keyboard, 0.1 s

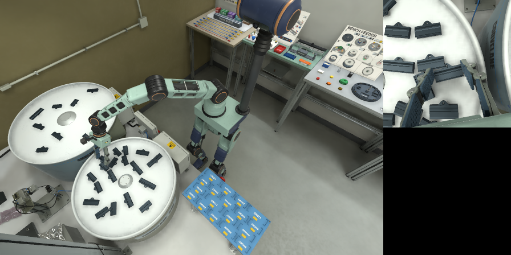R -548 984 475, -22 91 -34, -84 0 54, 62. Base. Camera 1011, -2 82 57, 100 3 0

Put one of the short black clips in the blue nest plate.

> r1 w2 x5
